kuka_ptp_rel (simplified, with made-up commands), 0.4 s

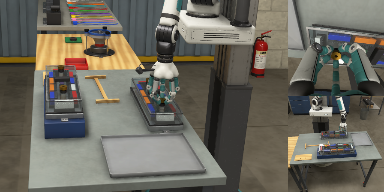R joints -61 38 120 0 22 -167, 273 384 946, 0 0 -100, -67 -74 0, 32, tips 0 -24 147, 23 -8 147, 14 19 146, -14 20 147, -23 -7 146. Torso joints 836. Base. Camera 540 2069 1583, -11 -93 -35, -99 10 5

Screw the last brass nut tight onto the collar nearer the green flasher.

PTP_REL {A1 0.01, A2 -0.16, A3 0.29, A4 0.03, A5 -0.54, A6 12.50}
GRIP(9.1)
SET_thumb({thumb_x 0.0, thumb_y 5.2, thumb_z 0.1})
SET_index({index_x -2.1, index_y 0.2, index_z 0.4})
SET_middle({middle_x -3.4, middle_y -5.0, middle_z 0.1})
SET_ring({ring_x 3.0, ring_y -3.5, ring_z 0.1})
SET_little({little_x 6.4, little_y 1.4, little_z 0.2})
